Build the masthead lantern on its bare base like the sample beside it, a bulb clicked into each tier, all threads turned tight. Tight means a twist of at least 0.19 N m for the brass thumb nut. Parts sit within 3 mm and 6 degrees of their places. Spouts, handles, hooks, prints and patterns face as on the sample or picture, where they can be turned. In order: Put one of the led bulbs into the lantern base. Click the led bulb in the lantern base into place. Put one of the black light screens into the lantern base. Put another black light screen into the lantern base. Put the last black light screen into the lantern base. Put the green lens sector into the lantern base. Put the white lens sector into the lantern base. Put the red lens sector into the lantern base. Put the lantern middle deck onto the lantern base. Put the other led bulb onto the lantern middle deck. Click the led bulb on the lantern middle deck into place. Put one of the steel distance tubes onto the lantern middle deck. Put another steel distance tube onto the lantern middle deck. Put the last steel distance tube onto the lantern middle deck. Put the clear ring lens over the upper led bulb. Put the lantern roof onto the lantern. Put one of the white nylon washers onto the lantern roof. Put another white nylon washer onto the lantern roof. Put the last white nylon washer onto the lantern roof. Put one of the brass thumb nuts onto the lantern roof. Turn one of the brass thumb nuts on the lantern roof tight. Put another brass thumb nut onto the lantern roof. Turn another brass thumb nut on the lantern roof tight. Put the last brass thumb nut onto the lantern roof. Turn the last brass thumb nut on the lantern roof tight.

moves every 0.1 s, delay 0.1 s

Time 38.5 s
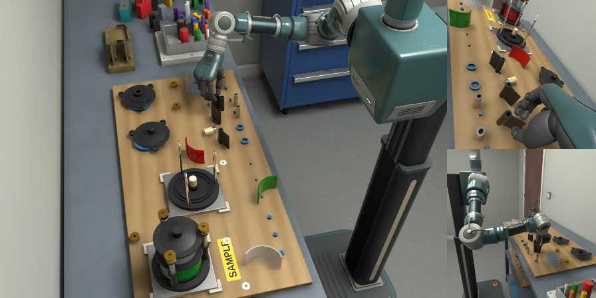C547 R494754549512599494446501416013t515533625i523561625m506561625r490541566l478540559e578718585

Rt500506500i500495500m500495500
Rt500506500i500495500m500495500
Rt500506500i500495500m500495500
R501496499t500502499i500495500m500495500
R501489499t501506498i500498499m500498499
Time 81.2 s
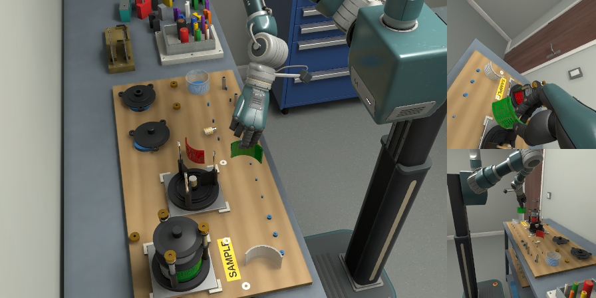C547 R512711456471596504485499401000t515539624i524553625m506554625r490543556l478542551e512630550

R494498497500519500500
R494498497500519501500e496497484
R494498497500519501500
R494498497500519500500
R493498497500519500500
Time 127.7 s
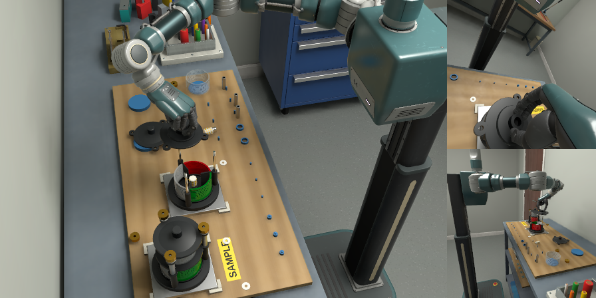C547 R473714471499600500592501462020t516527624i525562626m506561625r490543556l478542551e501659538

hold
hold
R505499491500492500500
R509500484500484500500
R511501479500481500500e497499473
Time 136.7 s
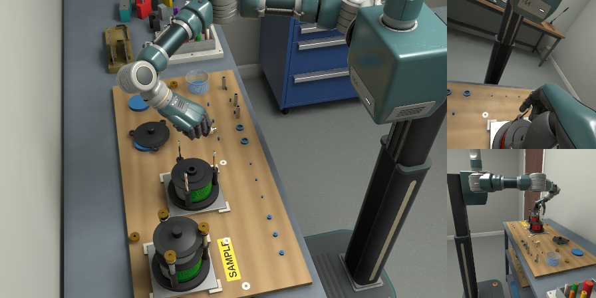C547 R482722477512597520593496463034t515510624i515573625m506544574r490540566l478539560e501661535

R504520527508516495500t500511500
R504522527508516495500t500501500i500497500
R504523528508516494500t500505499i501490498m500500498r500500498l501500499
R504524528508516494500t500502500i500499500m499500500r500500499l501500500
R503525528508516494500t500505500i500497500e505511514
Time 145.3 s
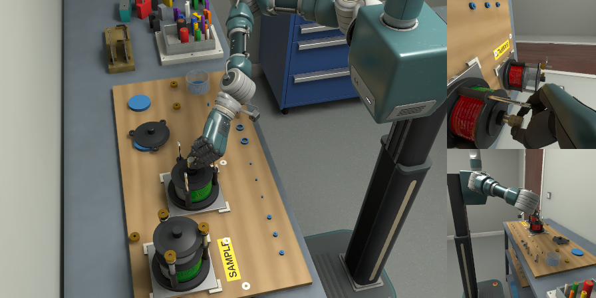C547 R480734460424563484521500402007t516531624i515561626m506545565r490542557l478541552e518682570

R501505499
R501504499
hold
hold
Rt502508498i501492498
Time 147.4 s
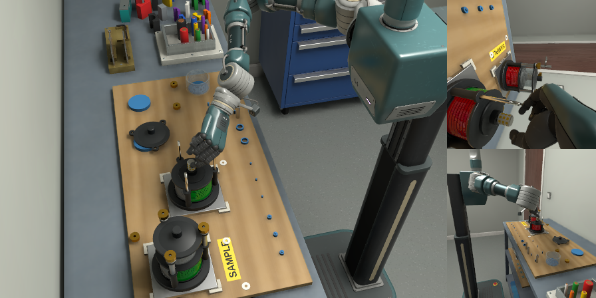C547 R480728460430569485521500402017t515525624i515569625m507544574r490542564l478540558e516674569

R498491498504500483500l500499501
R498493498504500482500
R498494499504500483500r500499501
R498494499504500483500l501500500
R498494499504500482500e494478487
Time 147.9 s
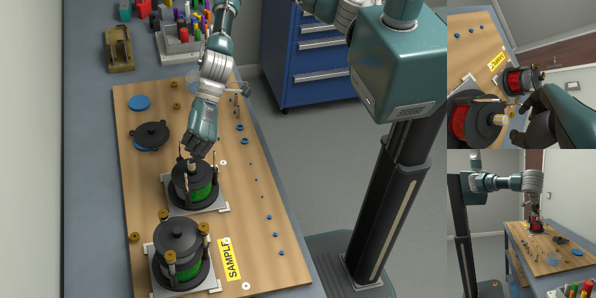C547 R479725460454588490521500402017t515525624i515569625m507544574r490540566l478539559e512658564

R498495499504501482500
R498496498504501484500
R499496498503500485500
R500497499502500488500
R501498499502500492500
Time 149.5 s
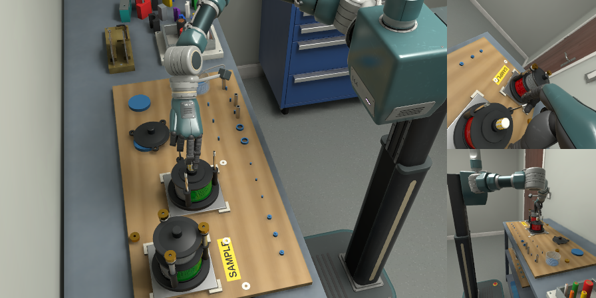C547 R478723460485599497520500402095t515490624i521604625m504597626r490540566l479539559e508657558

hold
Ri501500500m501501499
Rt500504501i500491501m500495500
R501500499
Rt500506501i500492501m500495500
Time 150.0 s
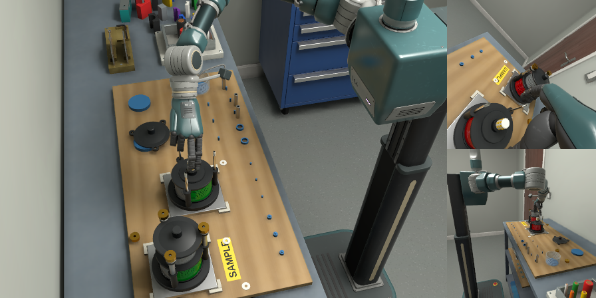C547 R478723460485599497520500402094t516491624i524598625m506602625r490540566l479539559e508657558

Rt499506500i500494500m500495500
R502500499t499505500i500494500m500495500
Rt499505500i500495500m500495500
Rt500505500i500495500m500495500
Rt500505500i500494500m500495500
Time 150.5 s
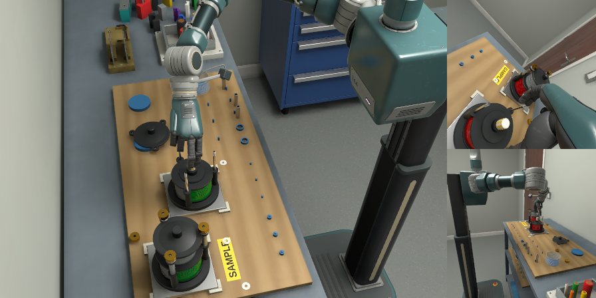C547 R478723460485599497520500402078t515499624i524590625m506594625r490540566l479539559e508657558

Rt500505500m500495500
Rt500505500i500495500m500495500
Rt500505500i500495500m500495500
Rt500505500i500495500m500495500
Rt500505500i500495500m500495500
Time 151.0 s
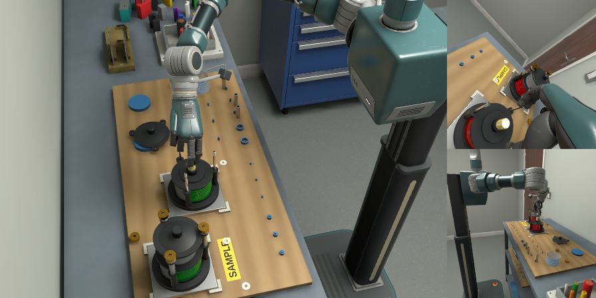C547 R478723460485599497520500402062t515507624i523582625m506587625r490540566l479539559e508657558

Rt500505500i500495500m500495500
Rt500505500i500495500m500495500
Rt500505500i500495500m500495500
Rt500504500i500495500m500495500
Rt500504500i500495500m500495500
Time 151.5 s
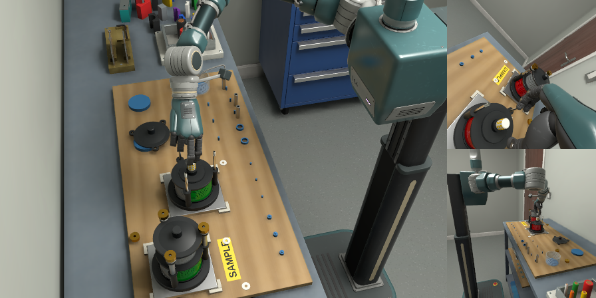C547 R478723460485599497520500402048t515514624i523574625m506579625r490540566l479539559e508657558

Rt500504500i500495500m500495500
Rt500504500i500495500m500495500
Rt500504500i500495500m500495500
Rt500504500i500495500m500495500
Rt500505500i500495500m500495500
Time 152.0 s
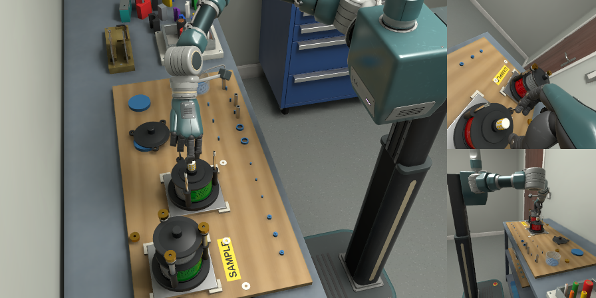C547 R478723460485599497520500402035t515519624i523566625m506571625r490540566l479539559e508657558

Rt500505500i500495500m500495500
Rt500505500i500495500m500495500
Rt500505500i500495500m500495500
Rt500505500i500495500m500495500
Rt500505500i500495500m500495500
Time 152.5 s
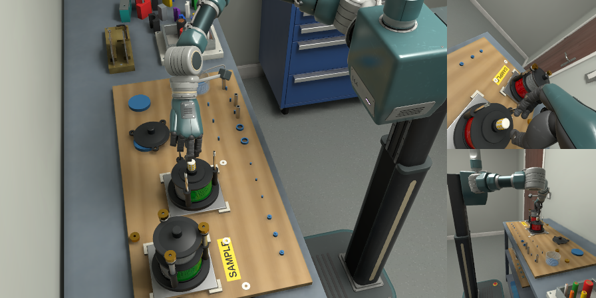C547 R478723460485599497520500402021t515526624i523560625m506565625r490540566l479539559e508657558

Rt500505500i500495500m500495500
Rt500505500i500495500m500495500
Rt500505500i500495500m500495500
Rt500505500i500496500m500495500
Rt500505500m500495500
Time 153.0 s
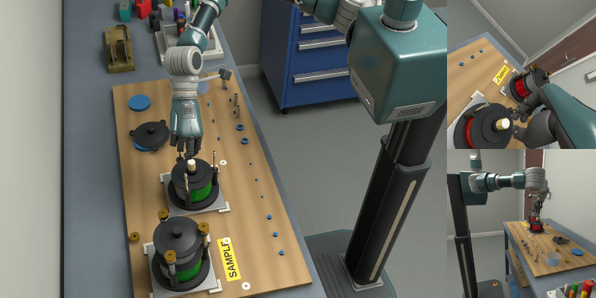C547 R478723460485599497520500402005t515534625i524552626m506556626r490540566l479539559e508657558

Rt500505500m500495500
Rt500505500m500496500
Rt500505500
Rt500503500i500499500
R501500499t500506498i499497499m500497499r500500499
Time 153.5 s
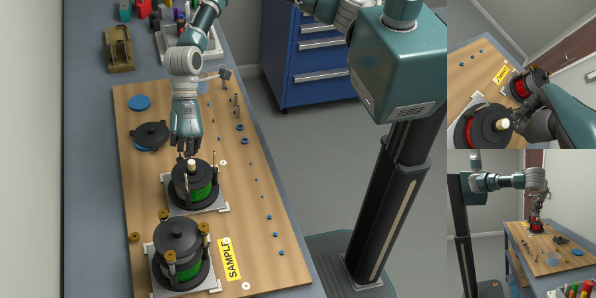C547 R478723460485599497520500402000t515540625i524551626m506551626r490540566l479539559e508657558

R501501499t501511496i498494498m500494497r500500497l500500498
R502502499t501515494i498492497m500493496
Rt501508497i499496498m500496498r500500497l501500497
R502502500t500503499i500498499m500499499r500500497
R501502500l501501498
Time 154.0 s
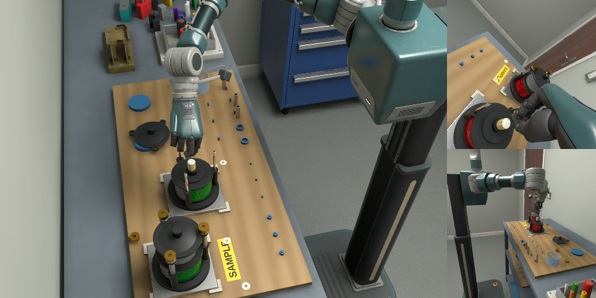C547 R478724460485599497520500402000t515542624i524550625m507550625r490540562l479539556e508657558

R501502499r500501498l500501498
R501502499
R502503499r500501499
R502503499
R502503499
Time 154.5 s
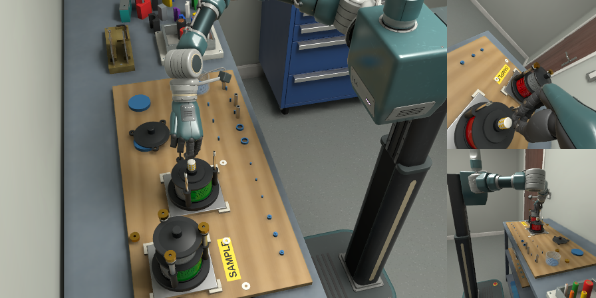C547 R478725460485599497520500402000t515542624i524550625m507550625r490541560l479540554e508658557

R501503499
R501502499
R501502499
R501502499t500503499m499499500
R501502499
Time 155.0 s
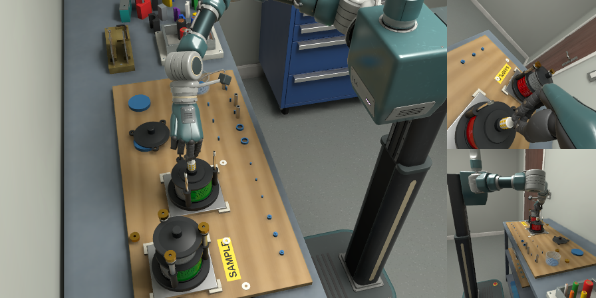C547 R478727460485599497520500402000t515542624i524550625m506550625r490541560l479540554e508659557

R502502499m500498499
R502502499m500498499
R502502499
hold
R501501500
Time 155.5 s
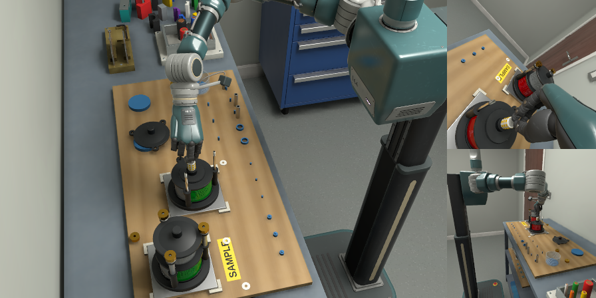C547 R478728460485599497520500402000t515541624i524550625m506550625r490541560l479540554e508660557

R501501500
Re499498498
hold
hold
R502501499
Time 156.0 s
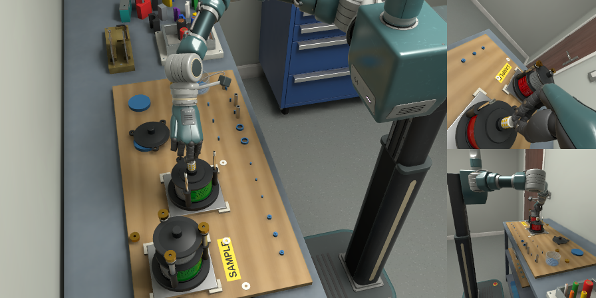C547 R478729460485599497520500402000t515541624i524550625m506550625r490541560l479540554e508659557

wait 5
R502499499
hold
hold
hold
R501503499
R501507499
R501509499
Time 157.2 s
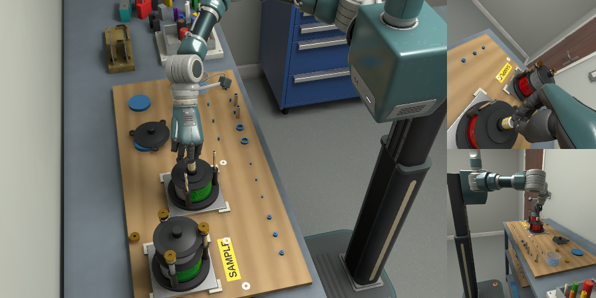C547 R478730460485599497520500402000t515541624i524550625m506550625r490541560l479540554e508660557

R501509500
R501510501
Rt501510497i499497499m500496498
Rt502516494i498494497m499493496r500501499l500500499
Rt502517493r500501498l500501498
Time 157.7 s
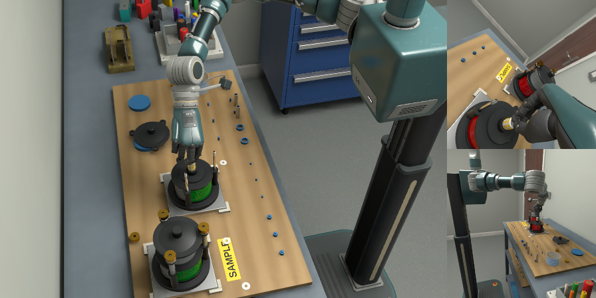C547 R479730459485599496520499402000t515542624i523548625m506549625r490541560l479540554e508660556

Rr500501497
R501512501l500501498
R500515502r500501498
R500516502l500500499
Rl500500499
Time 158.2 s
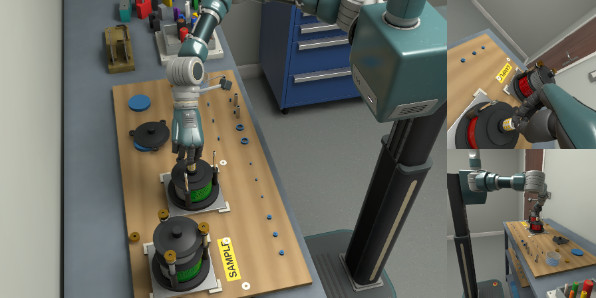C547 R479730459485599496520499402000t514543623i523547624m505549624r490543557l478542552e507661556

Rr499500499
hold
R500513503
R500507503t502508497i500501500m501499498r500500502l501500501
R501499503t502494500i501511501m501510500r500499504l501499503
R503485506t501485501i501518502m501517501r501498508l501497506
R507473511501502500500t500484501i501516501m500515501l501498507e507482512
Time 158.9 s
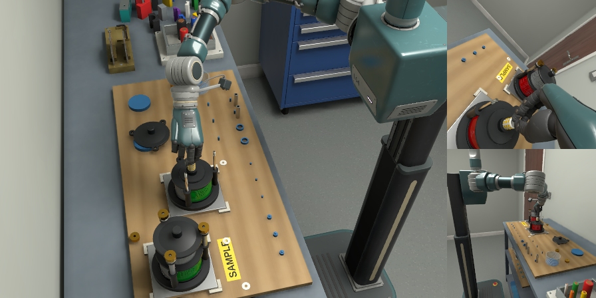C547 R478730460485599497520500402000t515542623i524553625m506554624r490542559l478541553e508660558

R514481526501505500500i500510500
R520500540500508499500r500500502l500500503
R522513548500510497500r500500502
R522517548500510497500
R521518546500509497500e535507539
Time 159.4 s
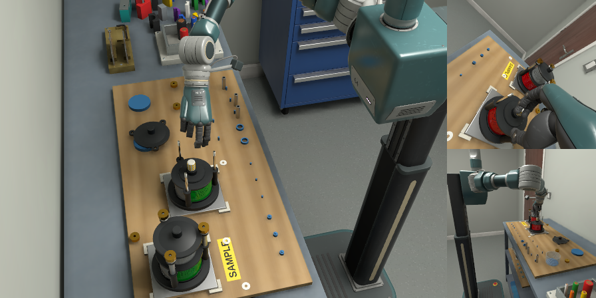C547 R486727479488599499508500400024t515527624i524566625m506566625r490541565l479539559e521658577

R521517546500509497500e539506538
R521516546500509497500e542507536
R522517546501510497500
R521518547501510498500
R521518547500509498500
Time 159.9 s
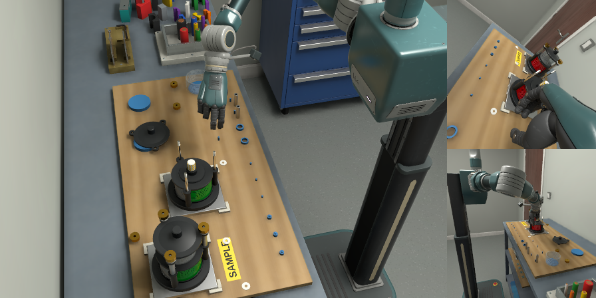C547 R498736504492600500490499400025t515527624i524566625m506566625r490541566l479539559e544662595

R521517546500509497500
R520516545500509497500
R519516543501509497500
R517514539501508498500
R513511529500506499500e531502505
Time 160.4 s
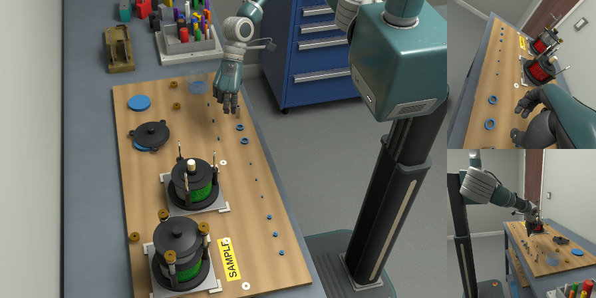C547 R508745529497600501474500404025t515527624i524566625m506566625r490541566l479539559e569663604

R509507518500504499500e521502503
R504503508e510502501
hold
hold
hold
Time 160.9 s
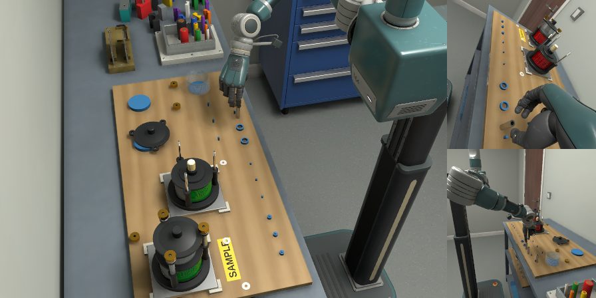C547 R511748537498600501469500405025t515527624i524566625m506566625r490541566l479539559e574664605

hold
hold
R502504499
R502508499
R502511499
R501512499
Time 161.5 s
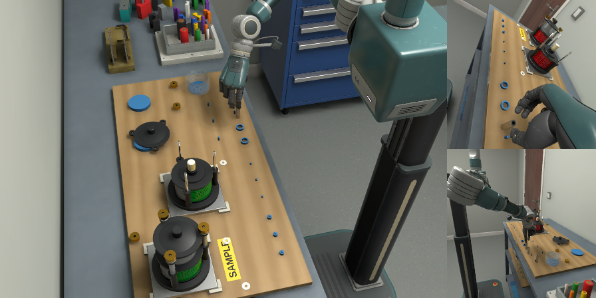C547 R512750537498600501469501405025t515527624i524566625m506566625r490541566l479539559e573664605

R501511499
R501508499
R501505499
R501501499
hold
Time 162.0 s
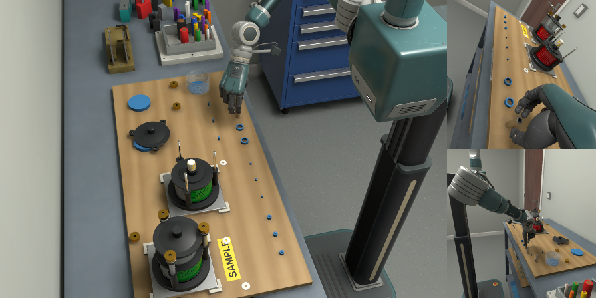C547 R511755537499600501469501405025t515527624i524566625m506566625r490541566l479539559e570664604

hold
Rt500502500i500499500m500498500
Rt500504500i500496500m500496500
Rt500504500
Rt500504500i500496500m500496500
Rt500503500i500496500m500496500
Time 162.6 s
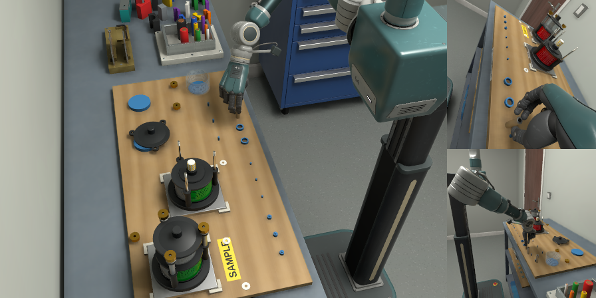C547 R511755537498600501469501405018t515530624i524563625m506563625r490541566l479539559e570664604

Rt500503500i500496500m500496500
Rt500503500i500496500m500496500
Rt500503500i500496500m500496500
Rt500503500i500496500m500496500
Rt500504500i500496500m500496500
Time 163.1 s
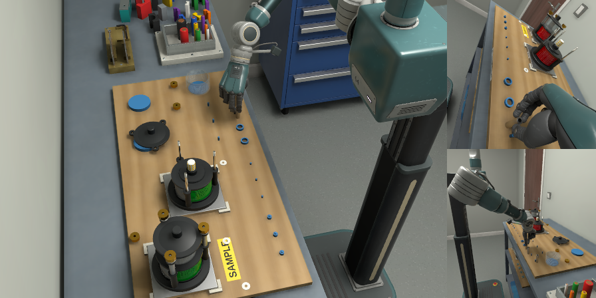C547 R511755537498600501469501405007t515534624i524557625m506556625r490541566l479539559e570664604

Rt500499500i499500500m500495500
Rt500504499i499499499m500499499
Rt501510496i499496498m500497497r500500498l500500498
Rt501515495i499494498m500497497r500500497l501500497
R501499499t501511496i499495498
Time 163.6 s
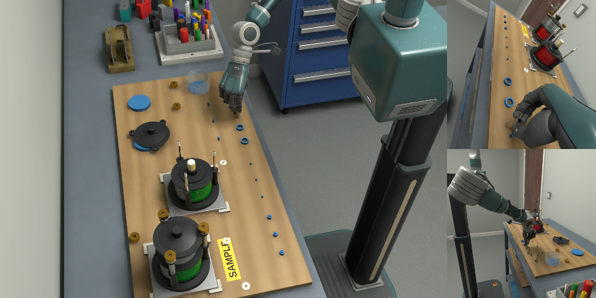C547 R511755537498600501469501405004t515537624i524557625m506555625r490541564l479539558e570664604

R501492498t501509497i498494498r500500497l501501497
R501484496r500500497
R497476485t501509497m500495498l500500498
R491472471t501510497r499500497l500500498
R486471460l500500498
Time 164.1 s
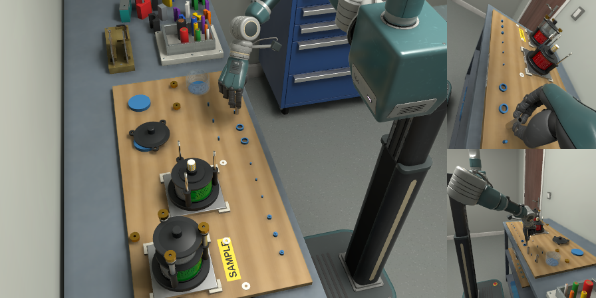C547 R510746531498600501469500405004t515537624i523557625m507555625r490540560l479540554e569664604

R484472455i499493498r500501497l500501498
R483473453t501511497l500501498
R484474453r500501498
R484474453t501512496l500501499
R485474453m499494497r499501499l500501499
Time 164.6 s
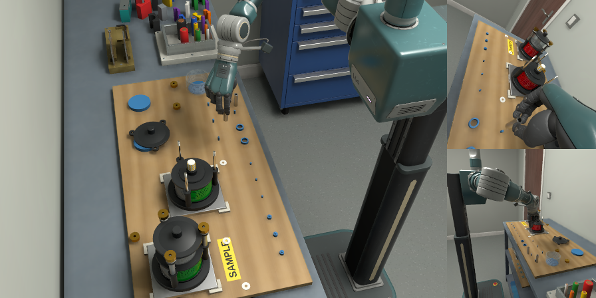C547 R500732506499600501469500405004t515537624i524556625m507555625r490541557l478541552e547662597

R484474453500500500500
R483475453t501512496i498493497r500501499
R483477452r500501499e459479467
R484478451t501513496i498491497m500494498e461476462
R483479451
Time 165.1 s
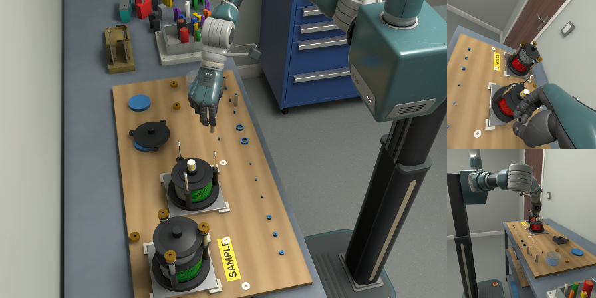C547 R490719481499600501469500405003t515537624i524557625m506554624r490543556l478542551e523654579

R483481450
R482485450
R482490449
R483495451e477495455
R486499456e482496459
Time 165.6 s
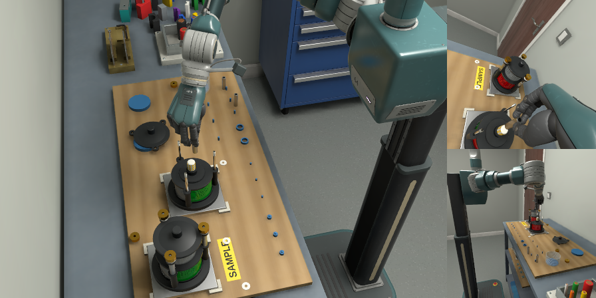C547 R480712454499600501469501405003t515537624i524556626m506554625r490543556l478542551e508649555

R490503469
R495504482
R499503493
hold
hold
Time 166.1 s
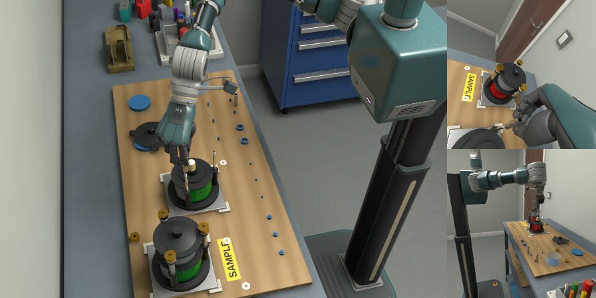C547 R476713445499600501469500405003t515537624i524556626m506554625r490543556l478542551e504650546

hold
R501500499499500500500
R501502500497500500500
R501504502495500500500
R502505501495500500500
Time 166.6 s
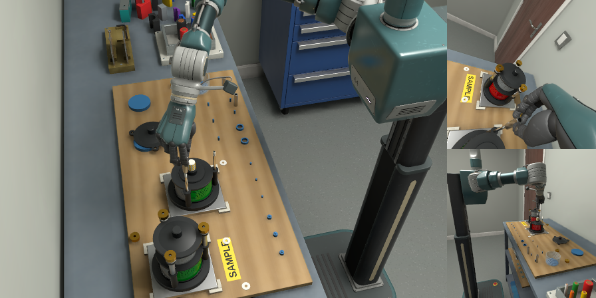C547 R476714445498600497469496405003t515537624i524556626m506554625r490543556l478542551e505652548

R502505500
R501504499
R501505499
R502505499
R502505499
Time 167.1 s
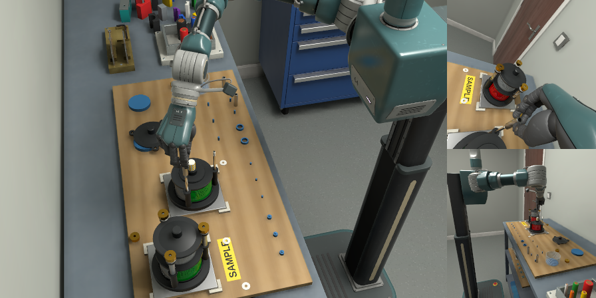C547 R476717445499600494469494405003t515537624i524556626m506554625r490543556l478542551e505653549

R502505499
R501505499
R501504499
R502504499
R502503499
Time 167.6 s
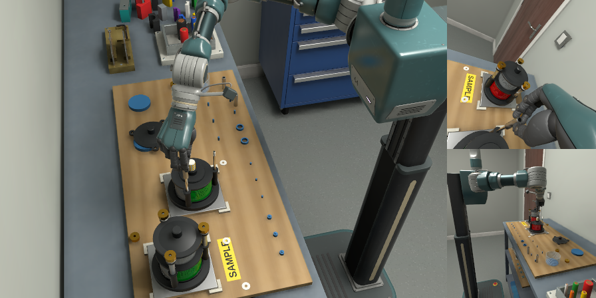C547 R476720445499600494469494405003t515537624i524556626m506554625r490543556l478542551e505655549

hold
R501500500
hold
hold
R502507499
R502516499
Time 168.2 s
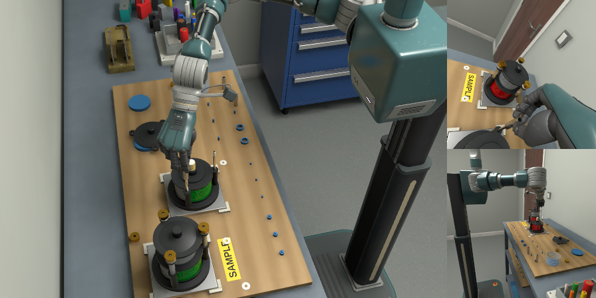C547 R476721446499600494469494405003t515537624i524556626m506554625r490543556l478542551e505656549

R502524499
R501525499499500501500t502514495i498491496e499511498
R501521500
R501513500
R502506499
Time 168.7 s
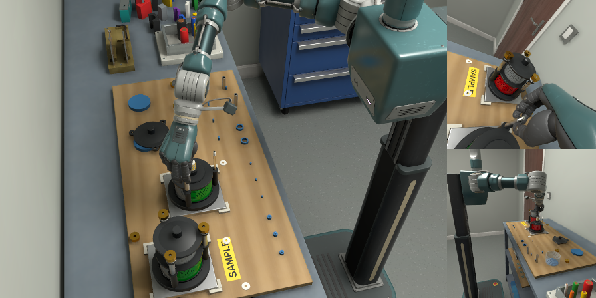C547 R476732446498600494469493405003t515537624i524556625m506554625r490543556l478542551e504661548

hold
hold
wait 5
R501501499t501507498i499496499m500497499
Rt500499500i500499500m500499500
Ri500501500m500501500
